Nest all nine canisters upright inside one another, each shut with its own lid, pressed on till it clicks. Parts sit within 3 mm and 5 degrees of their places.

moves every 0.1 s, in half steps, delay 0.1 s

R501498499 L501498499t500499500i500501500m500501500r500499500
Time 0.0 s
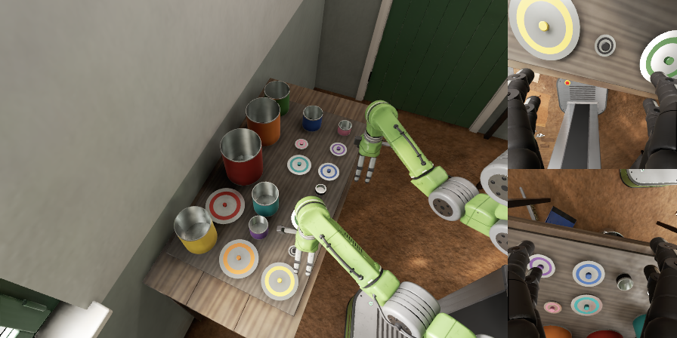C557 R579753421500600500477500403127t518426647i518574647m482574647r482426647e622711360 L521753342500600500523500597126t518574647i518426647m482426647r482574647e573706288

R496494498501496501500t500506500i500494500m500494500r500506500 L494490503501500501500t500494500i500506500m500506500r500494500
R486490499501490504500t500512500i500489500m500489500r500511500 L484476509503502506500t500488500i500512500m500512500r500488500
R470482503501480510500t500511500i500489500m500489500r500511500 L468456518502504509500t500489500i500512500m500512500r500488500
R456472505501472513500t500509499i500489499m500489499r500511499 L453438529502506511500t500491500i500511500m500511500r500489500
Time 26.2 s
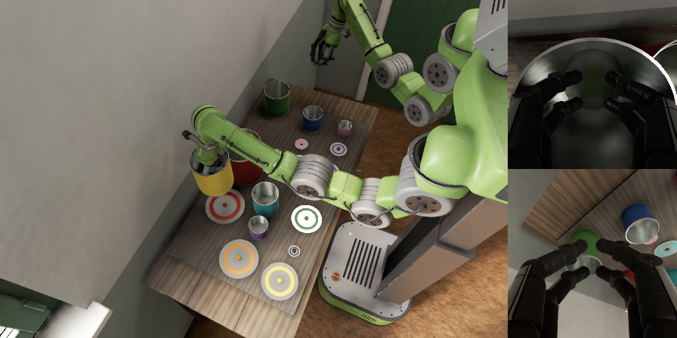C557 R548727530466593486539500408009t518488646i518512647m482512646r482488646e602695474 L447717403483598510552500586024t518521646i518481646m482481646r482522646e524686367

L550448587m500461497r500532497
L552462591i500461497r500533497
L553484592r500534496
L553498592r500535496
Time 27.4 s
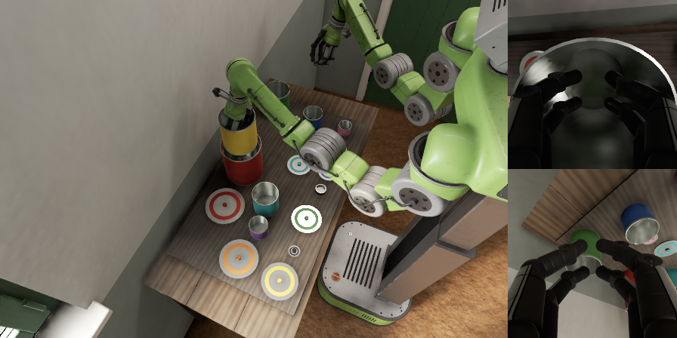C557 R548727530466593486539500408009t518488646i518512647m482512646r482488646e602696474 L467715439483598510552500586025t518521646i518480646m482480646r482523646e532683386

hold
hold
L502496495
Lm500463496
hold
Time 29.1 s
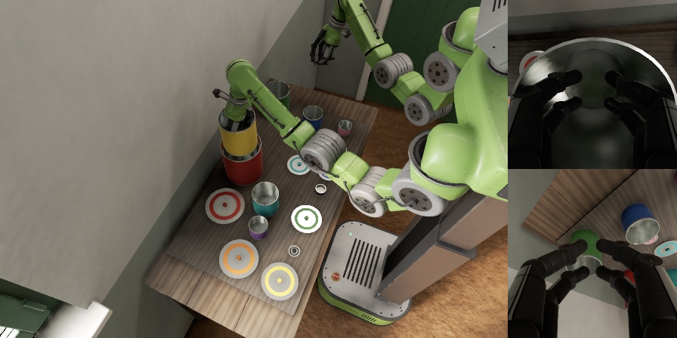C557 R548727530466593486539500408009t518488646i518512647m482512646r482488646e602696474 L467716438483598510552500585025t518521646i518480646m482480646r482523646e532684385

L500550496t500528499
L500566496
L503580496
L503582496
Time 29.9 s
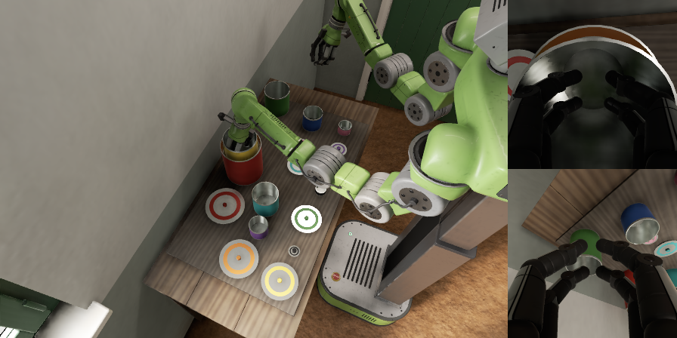C557 R548727530466593486539500408009t518488646i518512647m482512646r482488646e602696474 L467745438483598510552500586025t518522646i518480646m482480646r482523646e535700382

L503564496m500462496
L503548496
L501528497
L503518496
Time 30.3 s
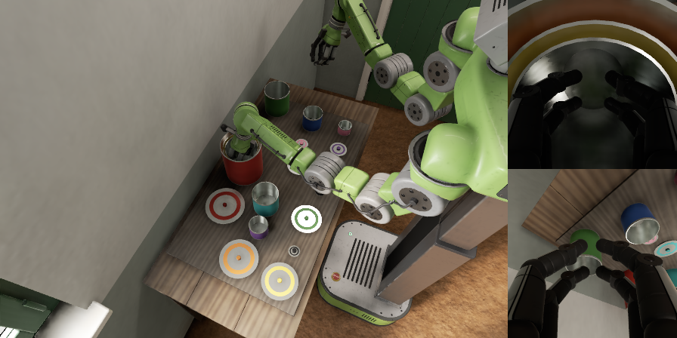C557 R548727530466593486539500408009t518488646i518512647m482512646r482488646e602696474 L467759438483598510552500586025t518522646i518480646m482480646r482523646e536706382

L503508496
Lm500463496
Lt500527498r500534496
hold
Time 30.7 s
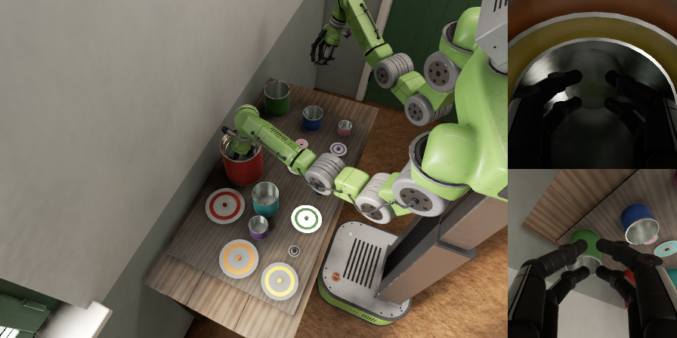C557 R548727530466593486539500408009t518488646i518512647m482512646r482488646e602696474 L467761438483598510552500586025t518522646i518480646m482480646r482523646e536707381

hold
R488500494503494496500t500504500i500495500m500496500r500504500 L502504495t500504502i500492502m500493502r500507501
R475502490505488491500t500505500 L502502495t500494501i500501501m500501501r500494501
R457506483507482486500t500505500i500495500m500496500r500504500 Lt500491501i500503501m500503501r500490501
R444508480509476482500t500505500i500495500m500495500r500505500 L500500496t500494500i500506500m500506500
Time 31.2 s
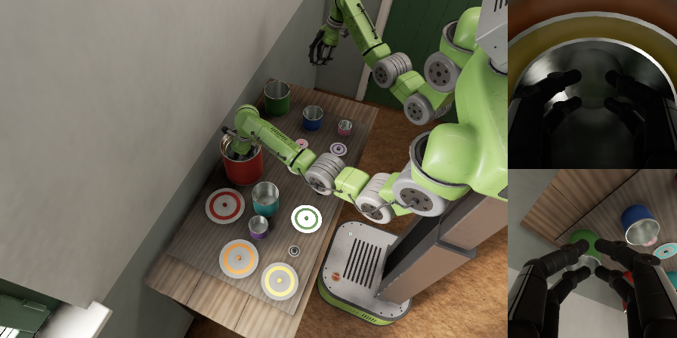C557 R546727529469594486542500409003t518491647i518509647m482509646r482491646e600695475 L467761438483598510552500586026t518522647i518479647m482479647r482523647e536707381

R439510478511472481500t500502499i500496498m500497499r500503499 Lt500495499i500506499m500506499r500493499
R440510480514470482500t500510495i500484492m500485493r500515493 L501492497t500498499r500498499
R440512482515470484500t500513494i500480490m500481491r500519491 L504482498t500489496i500514495m500513495r500486494
R441514484515470484500t500506498i500491497m500492497r500508497 L504466498t500499500i500502500m500502500r500499500
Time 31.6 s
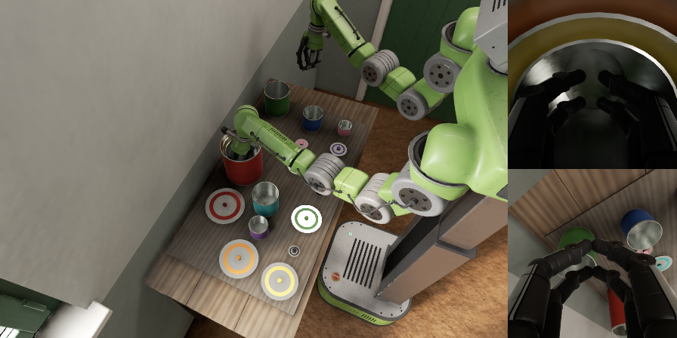C557 R534730526484598488559499419000t518494646i518506646m482506646r482494646e589693476 L467761438483598510552500586012t518513646i518485647m482485647r482513647e536707381

R441516484516470483500t500503499i500495498m500496498r500504498e444482493 L501442497t500497499i500506498m500506498r500493498e495492504
R442518485517470485500t500502499i500496498 L501422497t500504502i500496502m500497502r500505502
R443522487518470487500m500496498r500504498 L500402496t500503501
R447526490519472489500 L500394496
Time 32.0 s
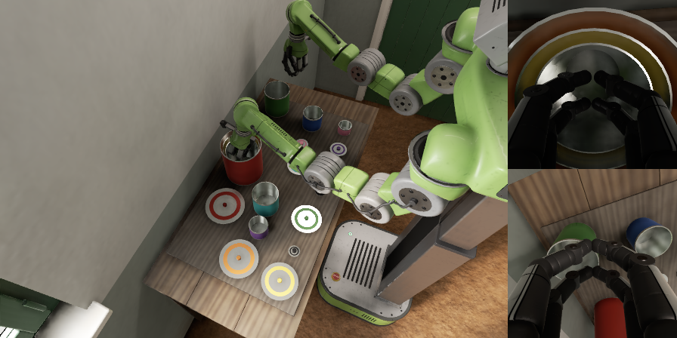C557 R522734524498600496575499434000t518494647i518506647m482506646r482494646e578691475 L467750438483598510552500586002t518509645i518491645m482491645r482507645e536705382

R448530489522472490500m500496498r500504498 L499402494497496495500i500499501
R453532489520470491500 L498416487496492491500
R461532488516472492500 L497436470494482487500
R471532490515476495500 L495450456493470486500
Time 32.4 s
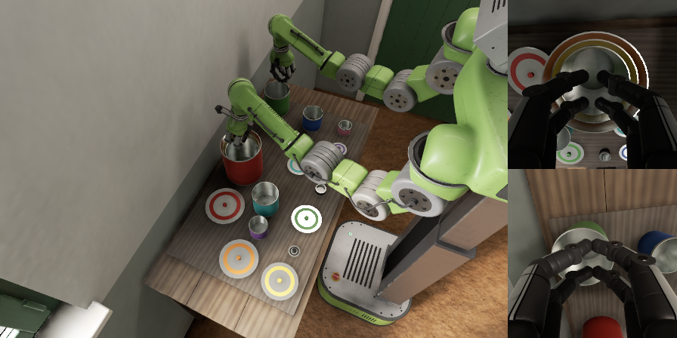C557 R511740523506599510587499451000t518493647i518506646m482506646r482494646e568694472 L467731437485599509550500587008t518512646i518488647m482489646r482511646e532694384

R481530492510482498500 L495464447493464486500
R490524494506490499500t500502498i500496498 L496472444494462487500
R497514495 L498478444497462488500
Rm500497498r500503498 L498482444498462490500
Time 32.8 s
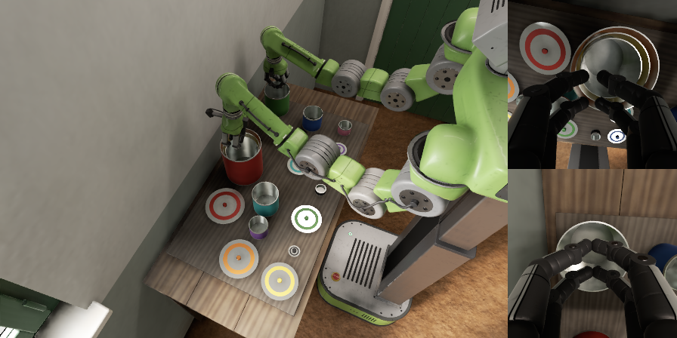C557 R506747522508598518593499463000t518493646i518506646m482506646r482494646e566698469 L465723427494600502528500596008t518512646i518488647m482489646r482511646e529685382

L498484444498462490500
L498486444498462492500
L497488446500462491500
L497490446500462491500
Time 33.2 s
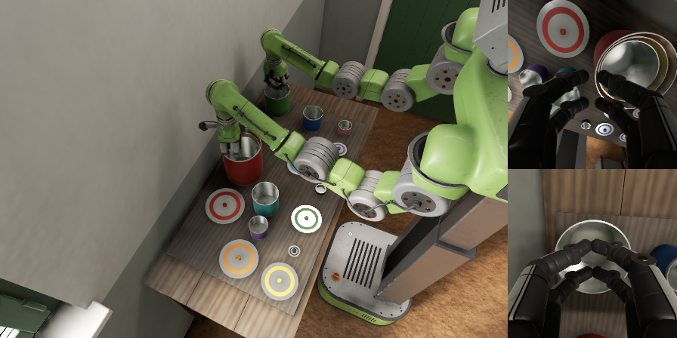C557 R506748522507598518593500463000t518493646i518506646m482506645r482494645e566698469 L465720416500600500501500600008t518512646i518488647m482489646r482511646e527682377

L497488446500462491500
L498490450500464491500
Re496498502 L502494466502476495500e494486483
hold
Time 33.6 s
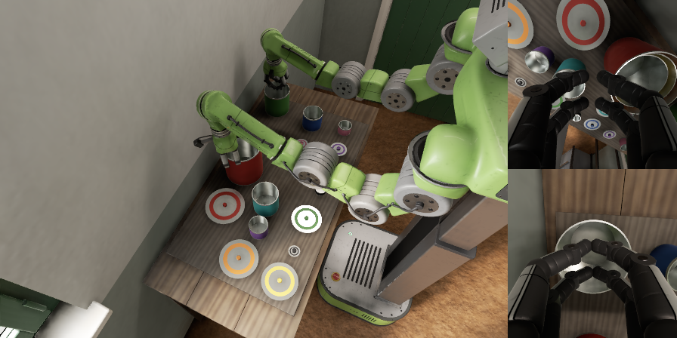C557 R506748522507598518593500463000t518493646i518506646m482507645r482493645e566698469 L464718406506600502474500596008t518512646i518488647m482489646r482511646e526679371

hold
hold
hold
hold
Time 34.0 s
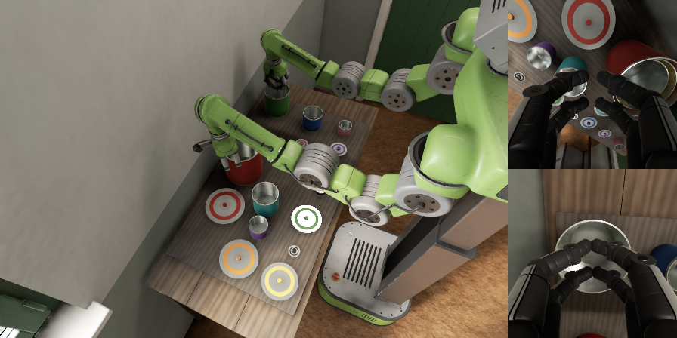C557 R506748521507598518593500463000t518493646i518506646m482507645r482494645e566699469 L464718404507600503470500595008t518512646i518488647m482489646r482511646e526678370

R504498498
L504500498
hold
R502498499t500502499
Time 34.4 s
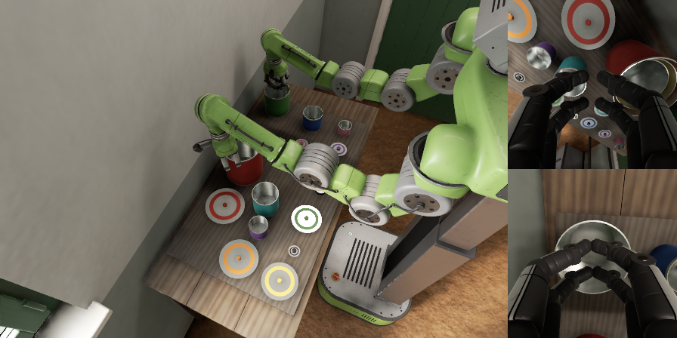C557 R506748522507598518593500463000t518493646i518506646m482507645r482493645e566699469 L464718404507600503470500595008t518512646i518488647m482489646r482511646e526678370

hold
Ri500497499
L501496488499492498500
R504498498500498500500 L500494467502478495500
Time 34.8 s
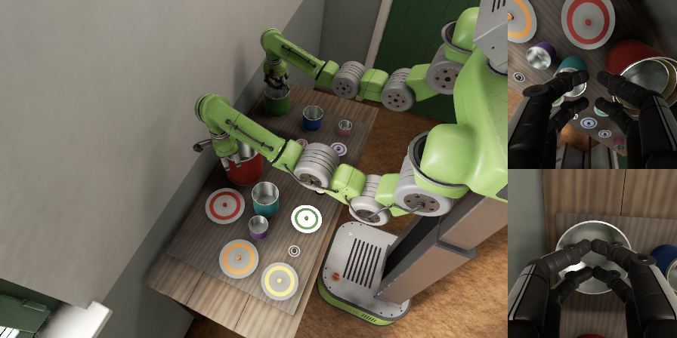C557 R506748522507598518593500463000t518493646i518506646m482507645r482494645e566698469 L464718404507600502469500595008t518512646i518488647m482489646r482511646e526678370

L499494452503466492500
R503496496 L500496445503460492500
L500496445506460493500
L498498445506462493500
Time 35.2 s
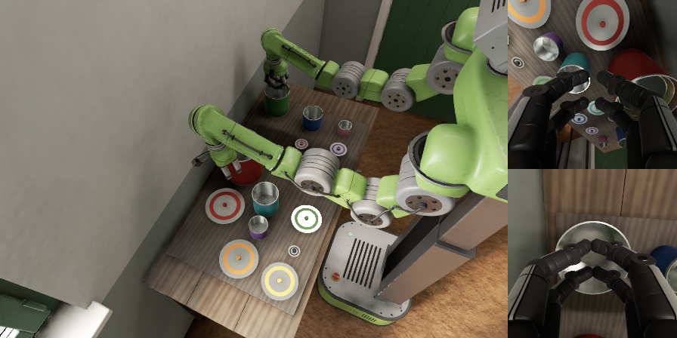C557 R506748522507598518593500464000t518493646i518506646m482507645r482493645e566699469 L463717395511599507447500585008t518512646i518488647m482489646r482511646e526677365

R504498498 L498502445506462493500
L499504445506462493500
L498504445506462493500
L500506445506462495500
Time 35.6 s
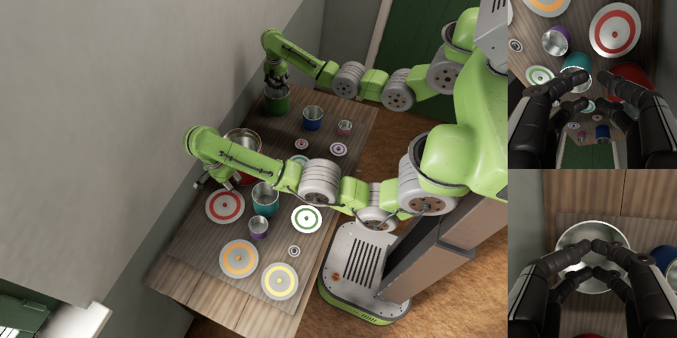C557 R506748522507598518593500464000t518493646i518506646m482507645r482493645e566699469 L462718384513598514426500567008t518512646i518488647m482489646r482511646e527678358

L500506445506462495500
Rt500503499 L500508445508462494500
L498508445509462496500
L496508444507462497500
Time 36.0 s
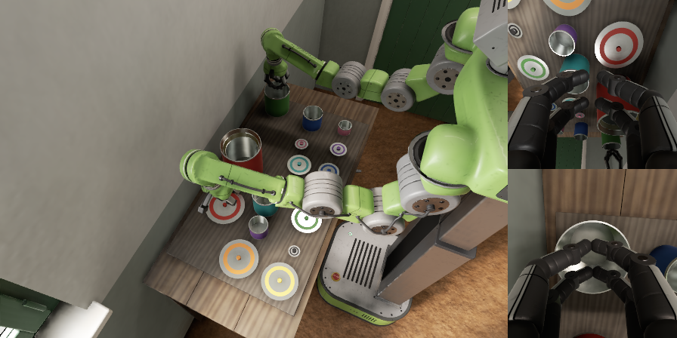C557 R506747522507598518593500464000t518493646i518506646m482507645r482494645e566699469 L462719373512597523410500544008t518512646i518488647m482489646r482511646e528681351

Re496500502 L496508444507462497500e507516468
L495508443508462498500e508514470
L494510441508462498500e510516469
L493510439506462499500e510516469
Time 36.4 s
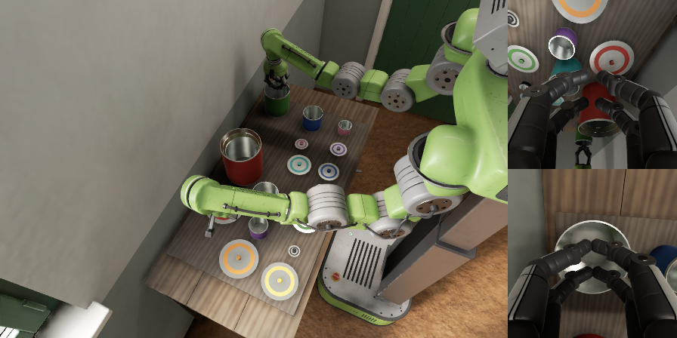C557 R506748522507598518593500464000t518493646i518506646m482507645r482493645e566699469 L460721361506595531402500518008t518512646i518488647m482489646r482511646e530685344

L494510441506460499500
L496510440504460500500
L498512444504464500500
L499512447503468501500
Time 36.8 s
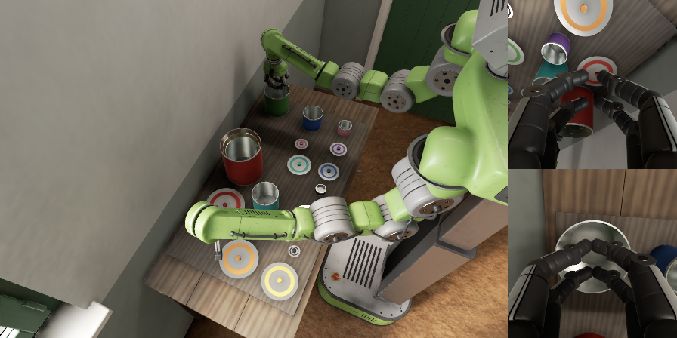C557 R506747522507598518593500464000t518493646i518506646m482507645r482494645e566700469 L458724349497593536401500490008t518512646i518488647m482489646r482511646e532689337

L500512458501474502500
L502508471500480500500
L501504484500488500500
L501500493
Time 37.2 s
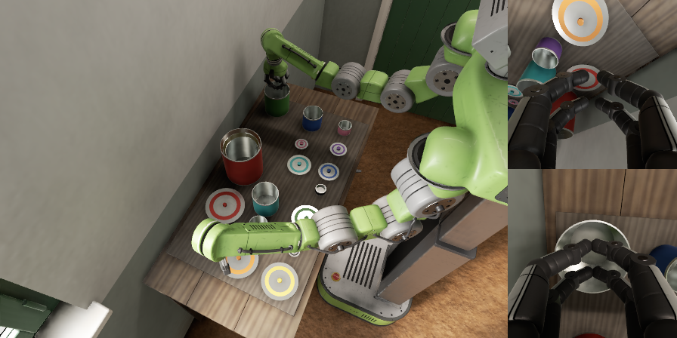C557 R506747522507598518593500464000t518493646i518506646m482507645r482494645e566699469 L457726341490593536404500473008t518512646i518488647m482489646r482511646e534695334

hold
hold
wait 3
L504498503
hold
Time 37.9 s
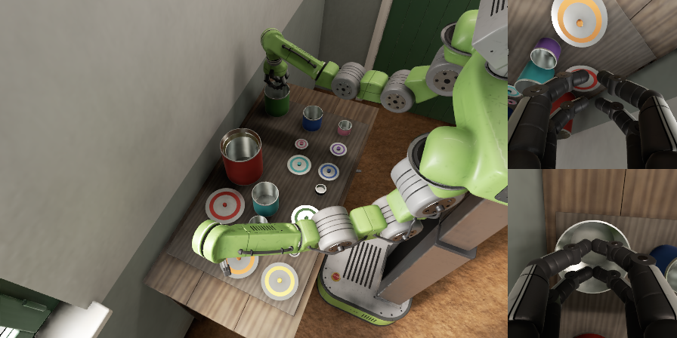C557 R506747522507598518593500464000t518493646i518506646m482507645r482494645e566700469 L457726341490593536404500472008t518512646i518488647m482489646r482511646e534695333

hold
hold
R504518500
R504538500
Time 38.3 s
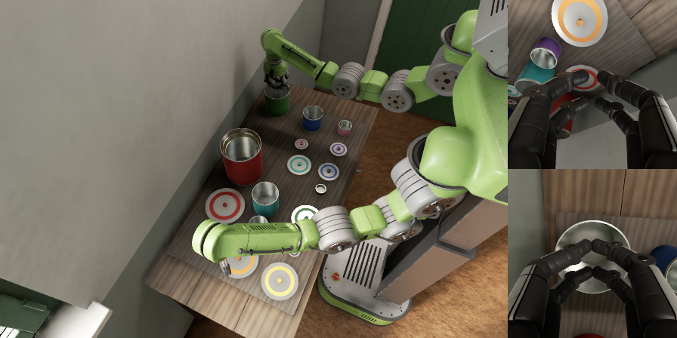C557 R506748522507598518593500464000t518493646i518506646m482507645r482494645e566700469 L457726341490593536404500472008t518512646i518488647m482489646r482511646e534695334

R504556500
R504560503t500502499
R504558500
R504548500
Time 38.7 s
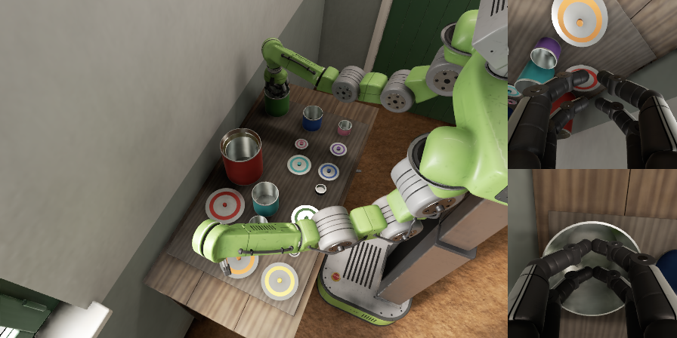C557 R506759522508598518593499464000t518493646i518506646m482507645r482493645e566703469 L457726341490593536404500472008t518512646i518488647m482489646r482511646e534695334

R502536499
R502526499
R504514498
hold
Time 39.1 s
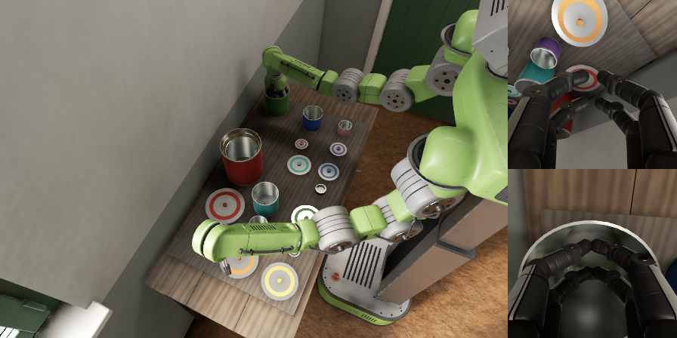C557 R506767522508598518593499464000t518493646i518506646m482506645r482493645e567706469 L457726341490593536404500472008t518512646i518488647m482489646r482511646e534695334

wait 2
Rt500501499i500498498m500498499r500502499
R502500499t500495500i500505500m500504501r500496501
R502502499t500489500i500512500m500511501r500489501
Rt500488501i500514501m500513501r500487501
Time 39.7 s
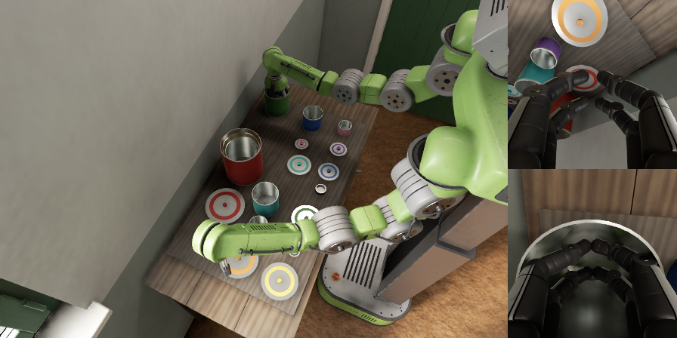C557 R506767522507598518593500464000t518492645i518507645m482507646r482492646e567706469 L457726341490593536404500472008t518512646i518488647m482489646r482511646e534695334

Rt500486502i500516502m500514502
R504498500t500484502i500519502m500517502r500489501
R504486500t500482503i500521503m500520503r500487502
R501472497t500480502i500524502m500522502r500485502
R495460485501498502500t500478503i500527503m500525503r500483503
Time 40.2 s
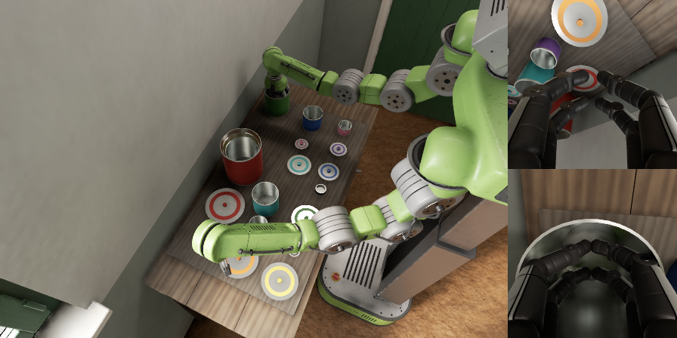C557 R506767522508598518593499464000t518492645i518506644m482506644r482491645e567706469 L457726341490593536404500472008t518512646i518488647m482489646r482511646e534695334

R488456466500494500500t500476502i500529502m500527503r500482502 L504496498
R479442446500488500500t500474502i500532502m500530503r500480502
R471430430500484500500t500472502i500534502m500532503r500479502
R470426423500484500500t500470502i500537502m500535503r500477502
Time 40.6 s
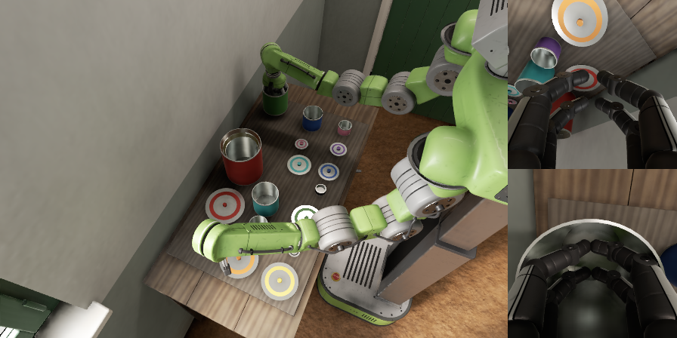C557 R504759517507598519594500467000t518492645i518505644m482506644r482490645e566705465 L457726341490593536404500472008t518512646i518488647m482489646r482511646e534695334

R469426422500484500500t500469502i500540502m500537503r500476502
R469426422499482498500i500542501m500540502r500474502
R467426421499482498500m500541501r500472502
R467426421498484501500m500541501r500470502
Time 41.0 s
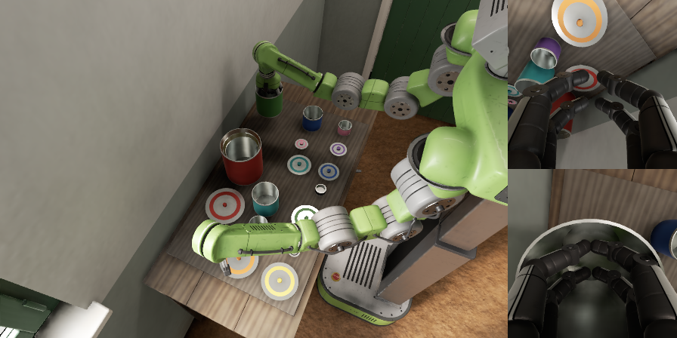C557 R496743500504598520598500480000t518492645i518505644m482507645r482490645e563700458 L457726341490593536404500472008t518512646i518488647m482489646r482511646e534695334

R467428421498484501500r500469502
R469430420499482498500r500467502
R468430418499482498500r500466501
R465434417498482501500i500542502r500465501
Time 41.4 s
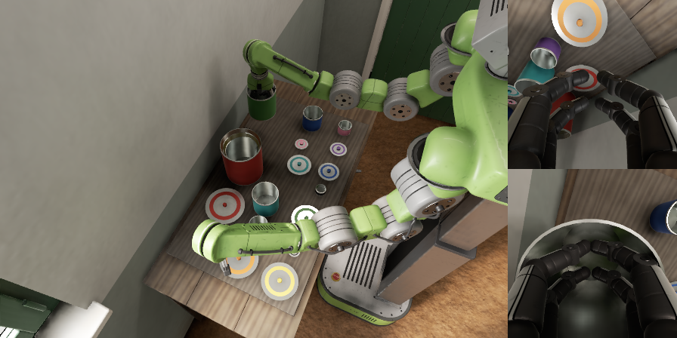C557 R490730485502598520600500490000t518492645i518505644m482506644r482490645e559691451 L457726341490593536404500472008t518512646i518488647m482489646r482511646e534695334

R464438415498482501500r500463500e475438461 Le496502500
R463448412500482500500
R459458409500482500500t500470502i500541501r500464500
R457478405498482501500
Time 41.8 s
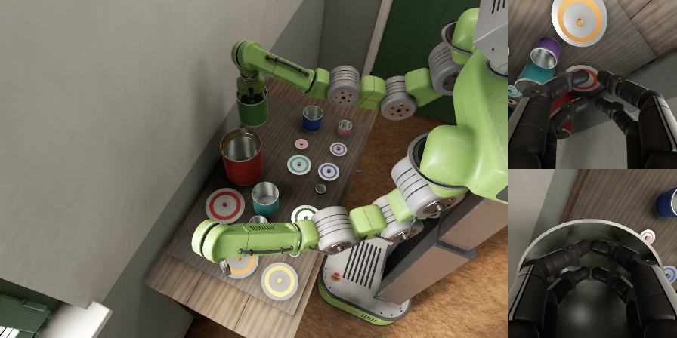C557 R480716465499598521600500505000t518492645i518506644m482506644r482489646e554679442 L457726341490593536404500472008t518512646i518488647m482489646r482511646e534695334

R459492404498480501500r500464500
R466514414498482501500
R476528430499486503500
R488534457499492503500
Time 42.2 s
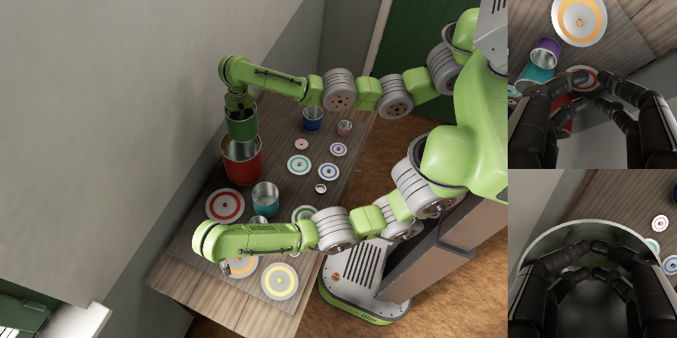C557 R471714446497598520598499519000t518492645i518505644m482506644r482490645e548674433 L457726341490593536404500472008t518512646i518488647m482489646r482511646e534695334

R497528479
R502516495500498500500m500542502
hold
hold
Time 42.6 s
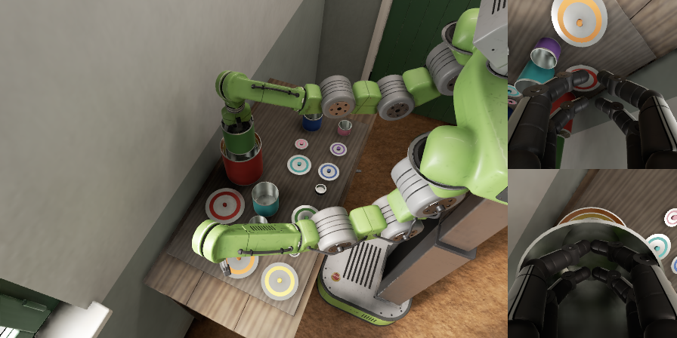C557 R469720439496598520597499522000t518492645i518505644m482506644r482490645e547677430 L457726341490593536404500472008t518512646i518488647m482489646r482511646e534695334

hold
hold
hold
Rm500540501
R506496504
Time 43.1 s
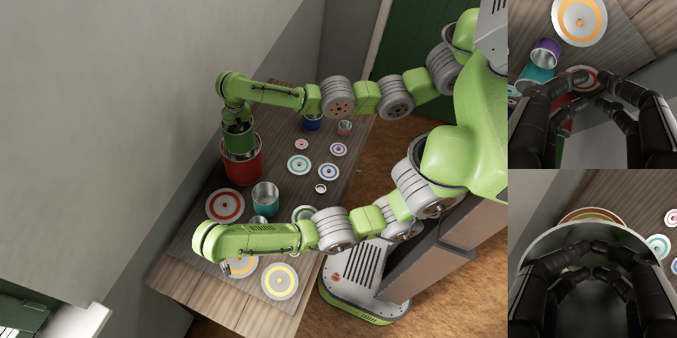C557 R469720439496598520597499523000t518492645i518505644m482507645r482490645e547677430 L457726341490593536404500472008t518512646i518488647m482489646r482511646e534695334

Rm500540500
hold
Rm500540501
hold
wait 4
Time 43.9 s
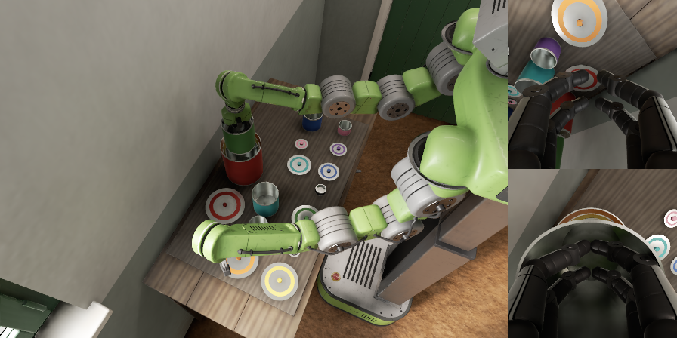C557 R469720440496598520597499523000t518492645i518505644m482506644r482490645e547677430 L457726341490593536404500472008t518512646i518488647m482489646r482511646e534695334

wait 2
R504510500
R503522501r500463501
R504534500
R505538502
R504556500r500463500
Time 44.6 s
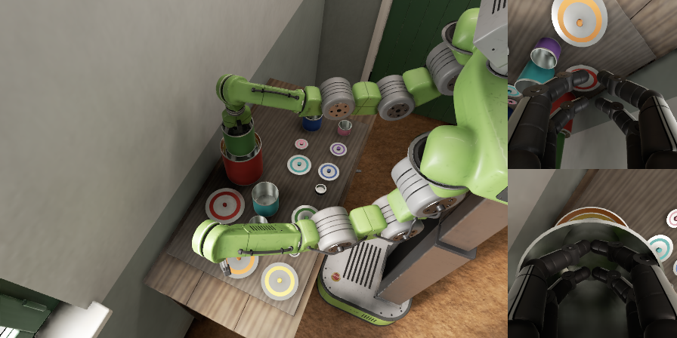C557 R469724440496598520597499523000t518492645i518505644m482506644r482489645e547680430 L457726341490593536404500472008t518512646i518488647m482489646r482511646e534695334

R504572503
R504580500
R504582500
R504580500
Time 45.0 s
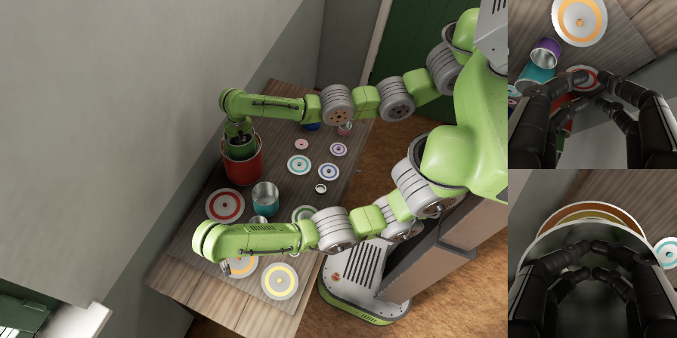C557 R469739440496598520597499523000t518492645i518505644m482506644r482490645e548687430 L457726341490593536404500472008t518512646i518488647m482489646r482511646e534695334

R505580502m500541501
R504576500499500503500
R504572500m500542502
R503554501m500542502e498514501
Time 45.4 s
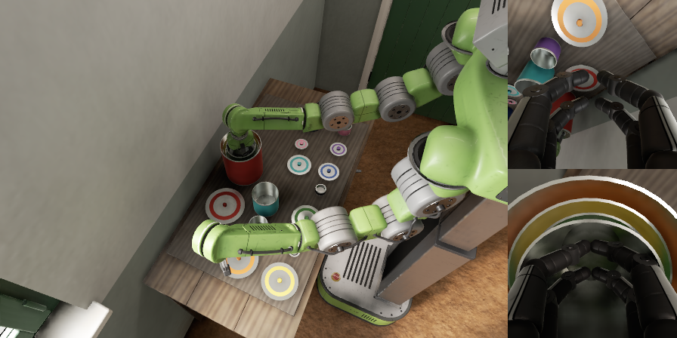C557 R469756439496598520597499523000t518492645i518505644m482506644r482490645e549693430 L457726341490593536404500472008t518512646i518488647m482489646r482511646e534695334

R504538503
R505522502
R504510500
R506506499
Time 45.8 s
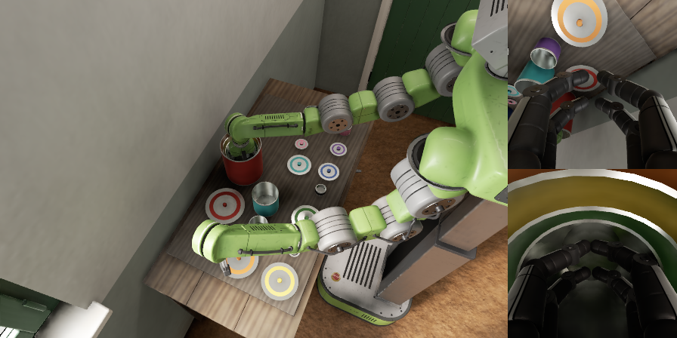C557 R468765440496598520597500523000t518492645i518505644m482507645r482490645e549696430 L457726341490593536404500472008t518512646i518488647m482489646r482511646e534695334

Rt500470501
hold
hold
R505504502t500491503i500513504m500513504r500488503
Rt500497503i500503503m500503503r500498502
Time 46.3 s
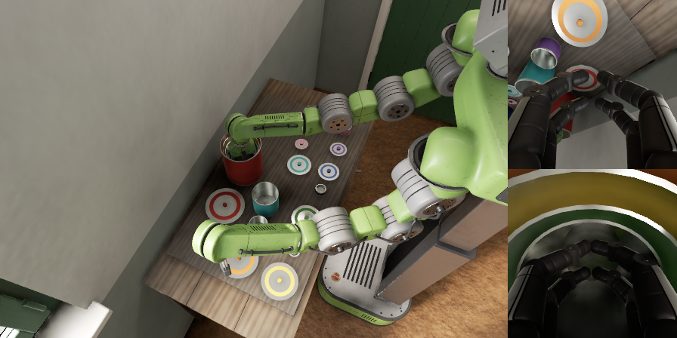C557 R468765439496598520597500523000t518493644i518505644m482507645r482490645e548695430 L457726341490593536404500472008t518512646i518488647m482489646r482511646e534695334

R505502502t500500502i500500502m500499502r500501501
Rt500503501i500497501m500496500r500504500
R505500502t500505500r500505500
R504492500t500504500r500505500
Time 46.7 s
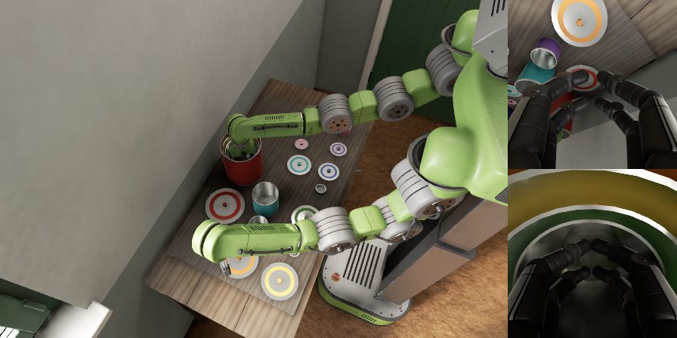C557 R469766440496598519597500523000t518492647i518506647m482506647r482491647e549696430 L457726341490593536404500472008t518512646i518488647m482489646r482511646e534695334

R504482500t500502499r500501499
R506470499t500511495i500483492m500484493r500515493
R504450500t500520489i500470482m500471483r500527484
R504432500t500526484i500463474m500464475r500535477
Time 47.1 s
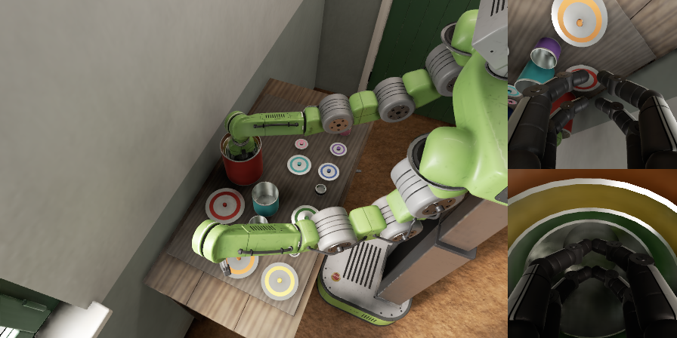C557 R469762439495598519597500523000t518494647i518505647m482504646r482493646e549696430 L457726341490593536404500472008t518512646i518488647m482489646r482511646e534695334

R503412501t500523486i500468478m500469479r500531480
R504402500t500515491i500477486m500478487r500521488
R505406502t500508495i500486492m500488493r500511494
R505420502t500501499i500496498m500498499r500502499
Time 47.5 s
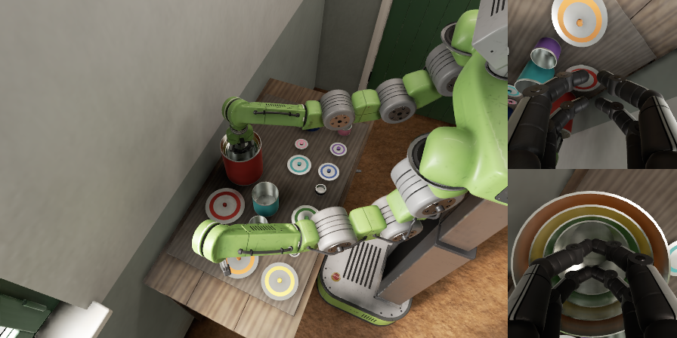C557 R469744439495598519597501523000t518495646i518505647m482504646r482493646e549692430 L457726341490593536404500472008t518512646i518488647m482489646r482511646e534695334

R504440503t500501498i500497498m500498498r500502498
R503460501i500497498m500498498r500502498
R504482500
R504492500t500502499
